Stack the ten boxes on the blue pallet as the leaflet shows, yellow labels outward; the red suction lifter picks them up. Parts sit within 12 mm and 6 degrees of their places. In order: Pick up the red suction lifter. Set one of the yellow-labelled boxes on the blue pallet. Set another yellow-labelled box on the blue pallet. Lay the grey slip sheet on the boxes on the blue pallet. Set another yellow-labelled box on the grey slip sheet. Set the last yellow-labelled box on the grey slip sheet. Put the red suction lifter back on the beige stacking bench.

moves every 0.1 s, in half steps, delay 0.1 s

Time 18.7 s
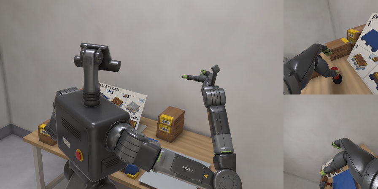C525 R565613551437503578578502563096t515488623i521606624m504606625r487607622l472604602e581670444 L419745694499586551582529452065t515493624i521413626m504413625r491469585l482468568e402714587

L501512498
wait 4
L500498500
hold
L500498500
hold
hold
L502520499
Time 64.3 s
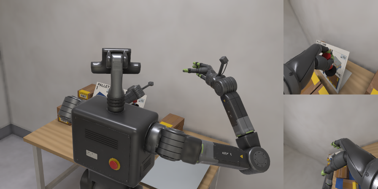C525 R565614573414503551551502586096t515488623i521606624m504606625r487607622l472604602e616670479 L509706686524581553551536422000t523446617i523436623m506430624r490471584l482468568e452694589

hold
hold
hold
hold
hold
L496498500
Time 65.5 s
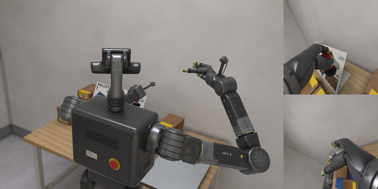C525 R565614573415502552552502585096t515488623i521606624m504606625r487607622l472604602e615670478 L510706686525581553550537421000t523446617i523436623m506430624r490471584l482468568e452695590

B506526465
B508536452
B510544441
B512550433
B513553429
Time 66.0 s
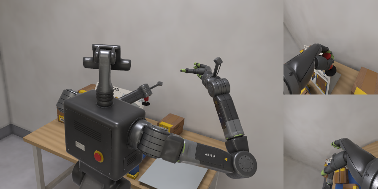C525 R563613572426503567567502574096t515488623i521606624m504606625r487607622l472604602e595670470 L530706693534581548534536413000t523446617i523436623m506430624r490471584l482468568e456694609

B514554426
B513552429
B512550432
B510543442
B509537451
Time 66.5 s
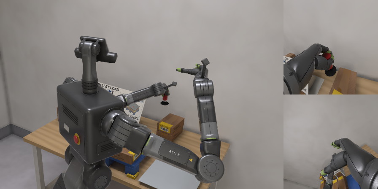C525 R562614571445503584584502555096t515488623i521606624m504606625r487607622l472604602e566670462 L561706696545581537511536408000t523446617i523436623m506430624r490471584l482468568e468694633

B506527465
B503516478
hold
hold
hold
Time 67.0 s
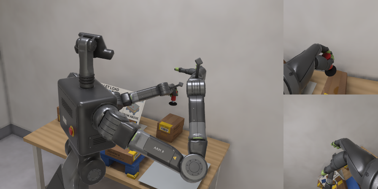C525 R561614570451503587587502549096t515488623i521606624m504606625r487607622l472604602e558670461 L570706695548581534504537407000t523446617i523436623m506430624r490471584l482468568e472695639

hold
hold
hold
hold
hold
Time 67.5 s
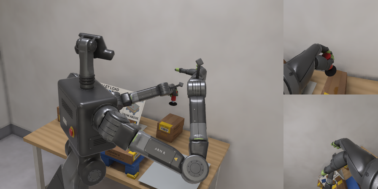C525 R561614570451503587587502549096t515488623i521606624m504606625r487607622l472604602e558670462 L570706695548581534504537407000t523446617i523436623m506430624r490471584l482468568e472695639

hold
hold
hold
L497522499
L497548499
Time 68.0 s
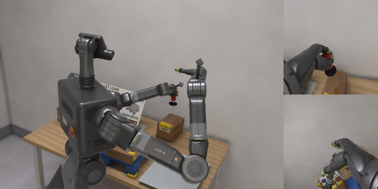C525 R561614569451503587587502549096t515488623i521606624m504606625r487607622l472604602e558670462 L570707695548581534504537407000t523446617i523436623m506430624r490471584l482468568e472695639

L496576497
L496586497
L496580497
L497562499
L497530499502500499500
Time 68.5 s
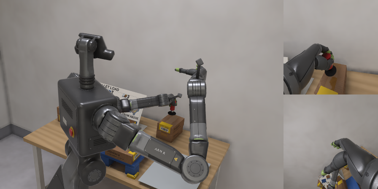C525 R561614570451503587587502549096t515488623i521606624m504606625r487607622l472604602e558670462 L570726695548581534504537407000t523446617i523436623m506430624r490471584l482468568e471700635

hold
hold
hold
hold
L498512501
L498528501
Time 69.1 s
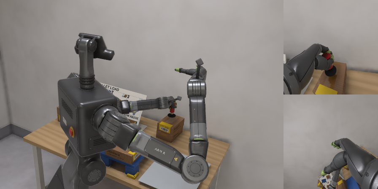C525 R561614569451503587587502549096t515488623i521606624m504606625r487607622l472604602e558670462 L570728694548581535504537407000t523446617i523436623m506430624r490471584l482468568e471701634

L497536499
L497534499
L497530499
L497524499498500501500
L499514503496500500500
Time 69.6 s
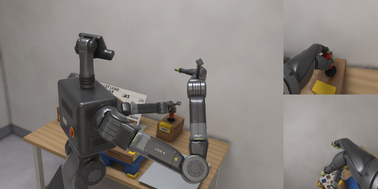C525 R561614569451503587587502549096t515488623i521606624m504606625r487607622l472604602e558670462 L570737694548581534504537407000t523446617i523436623m506430624r490471583l482468568e472702632

L497508504491500500500
L498506505491500500500
L498506505
L497496504
L496482500500498500500e493496510
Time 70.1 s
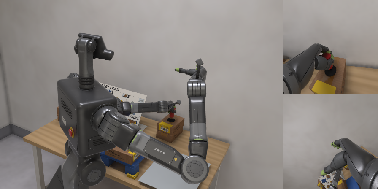C525 R561614569451503587587502549096t515488623i521606624m504606625r487607622l472604602e558670462 L570737695548582531504533406000t523446617i523436623m506430624r490471583l482468568e472701633

L497462499502500499500
L499440498504500498500
L496432497
L496438495
L496458497
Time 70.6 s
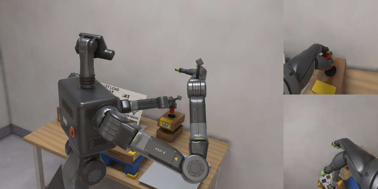C525 R561613570451503587587502549096t515488623i521606624m504606625r487607622l472604602e558670462 L570726695548582532504534406000t523446617i523436623m506430624r490471584l482468568e470700635

hold
hold
L498494501
hold
hold
hold
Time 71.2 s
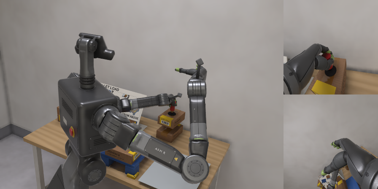C525 R561614570451503587587502549096t515488623i521606624m504606625r487607622l472604602e558670462 L570724695548582532504534406000t523446617i523436623m506430624r490471584l482468568e470699636

hold
L480488490500510500500
L459482479500520500500
L436474470501530502500
L423470463500536500500e388522548
L414466458500540500500e377508553
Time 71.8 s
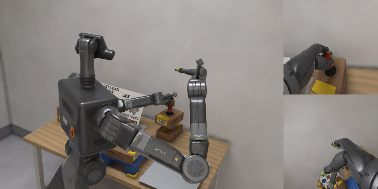C525 R561614570451503587587502549096t515488623i521606624m504606625r487607622l472604602e558670462 L562721690552582525491535407000t523446617i523436623m506430624r490471584l482468568e453705642

L412466457500542500500e376494551
L411464455500542500500e375480549
L410466454501542502500e375464549
L407468453501542502500e372448547
L403470453498542501500e370430543
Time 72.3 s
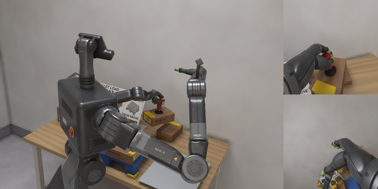C525 R561614570451503587587502549096t515488623i521606624m504606625r487607622l472604602e558670462 L541714678557582506459535416000t523446617i523436623m506430624r490471583l482468568e422699652

L399480450498542501500e368414535
L395488450500542500500e372394529
L395492450500540500500e380372523
L400492452500536500500e403352519
L424492460498528501500e438370513
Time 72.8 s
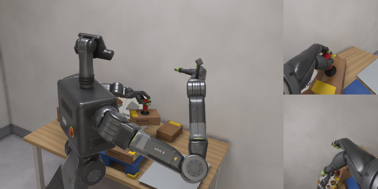C525 R561614570451503587587502549096t515488623i521606624m504606625r487607622l472604602e558670462 L516712664556582486433535434000t523446617i523436623m506430624r490471583l482468568e392673658

L450496473499518503500e472398511
L468496484500512500500e489418510
L476494482500512500500e504414514
Re500502500 L475496481500512500500e514412511
L472494482501512502500e510414507
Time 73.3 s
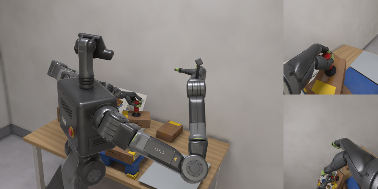C525 R561613570451503587587502549096t515488623i521606624m504606625r487607622l472604602e558670462 L505712658554582478424535444000t523446617i523436623m506430624r490471584l482468568e389651660

L465492487501510502500e496432497
L468494488e490456493
L480494490500504500500e493478494
L485494492500504500500e491482495
L485496492500506500500e493486494
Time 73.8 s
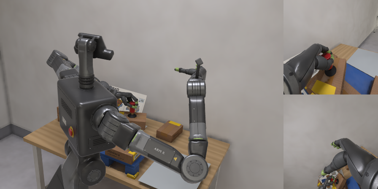C525 R561613570451503587587502549096t515488623i521606624m504606625r487607622l472604602e558670462 L499711654551582475421534449000t523446617i523436623m506430624r490471584l482468568e388641659

L485494492
L485494492502504499500
L485494492502504499500
L485496492500504500500
L485496492500504500500
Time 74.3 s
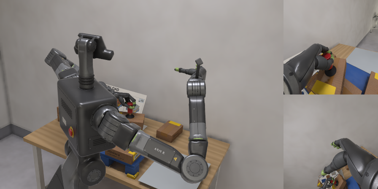C525 R561613570451503587587502549096t515488623i521606624m504606625r487607622l472604602e558670462 L495711652551582473419534453000t523446617i523436623m506430624r490471584l482468568e385639658

L485496492500506500500
L485494492
L482494495503504501500e479500488
L482494495e473512484
L486494493500504500500e470528483
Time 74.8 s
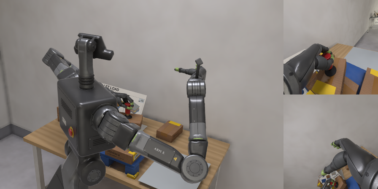C525 R561613570451503587587502549096t515488623i521606624m504606625r487607622l472604602e558670462 L491712651549582471417534456000t523446617i523436623m506430624r490471584l482468568e381640655

L486494489500504500500e472530482
L485492492502504499500e468530479
L483492492502504499500e466534478
L485494492500506500500e467538476
Re503504505 L485494492e468536475
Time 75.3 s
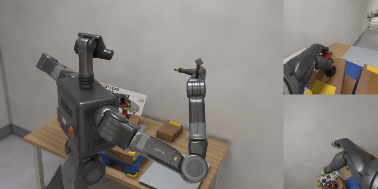C525 R561613570451503587587502549096t515488623i521606624m504606625r487607622l472604602e558670462 L487712649548582469416534458000t523446617i523436623m506430624r490471584l482468568e373648650

Re499498498 L485494492502504499500e471532476
L485492492502504499500
L484494490500506500500
L484496490
L485494492502504499500
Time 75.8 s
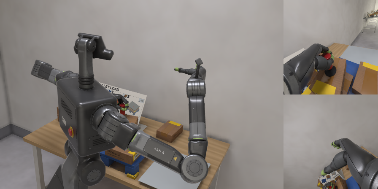C525 R561613570451503587587502549096t515488623i521606624m504606625r487607622l472604602e558670462 L483712646547582467414534462000t523446617i523436623m506430624r490471584l482468568e368654644

L484494490502504499500
L485494492500506500500
L482496489500506500500
L457496478500510500500e464510455
L422496461500516500500
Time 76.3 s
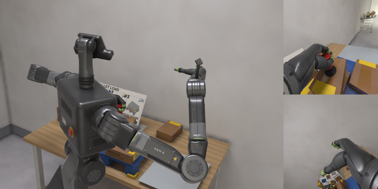C525 R561613570451503587587502549096t515488623i521606624m504606625r487607622l472604602e558670462 L479712644546582465413534466000t523446617i523436623m506430624r490471584l482468568e362658637

L399496450500520500500
L395494445502522499500e437522379
L398496446501520502500e450504387
L398500446501518502500e460470400
L409518452499516503500e472448431
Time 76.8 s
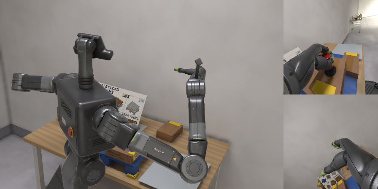C525 R560613569451503587587502549096t515488623i521606624m504606625r487607622l472604602e558670462 L454712630540582459408535480000t523446617i523436623m506430624r490471584l482468568e348659608

L421542458498512501500e485448463
L445558473498508501500e497462499
L466560485e507478523
L487538495501504502500e505488524
L495518498e502498510
